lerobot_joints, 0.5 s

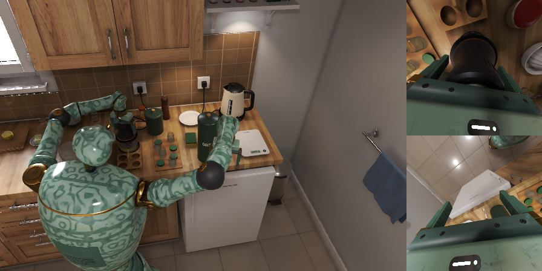R joints 27 136 -20 107 163 -100 29, 319 -498 257, 0 0 -100, 0 100 0, 110. L joints 114 16 -101 70 -108 106 12, 573 84 133, 1 -1 -100, 13 99 -1, 110. Torso joints 297. Base. Camera -591 -523 1215, 74 10 -67, 16 -99 2
{"right_j1.pos": 27.5, "right_j2.pos": 135.9, "right_j3.pos": -19.9, "right_j4.pos": 106.7, "right_j5.pos": 163.4, "right_j6.pos": -99.7, "right_j7.pos": 28.8, "right_grip.pos": 100, "left_j1.pos": 113.9, "left_j2.pos": 15.6, "left_j3.pos": -101.3, "left_j4.pos": 70.0, "left_j5.pos": -107.9, "left_j6.pos": 106.3, "left_j7.pos": 11.6, "left_grip.pos": 100, "t1.pos": 297.4, "forward.pos": 0.0, "left.pos": 0.0, "turn_left.pos": 0.0}

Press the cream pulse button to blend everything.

{"right_j1.pos": 27.4, "right_j2.pos": 135.9, "right_j3.pos": -19.8, "right_j4.pos": 106.6, "right_j5.pos": 163.4, "right_j6.pos": -99.8, "right_j7.pos": 28.7, "right_grip.pos": 100, "left_j1.pos": 114.2, "left_j2.pos": 15.4, "left_j3.pos": -101.4, "left_j4.pos": 69.7, "left_j5.pos": -107.7, "left_j6.pos": 106.8, "left_j7.pos": 11.1, "left_grip.pos": 100, "t1.pos": 296.9, "forward.pos": -0.1, "left.pos": -0.3, "turn_left.pos": 0.0}
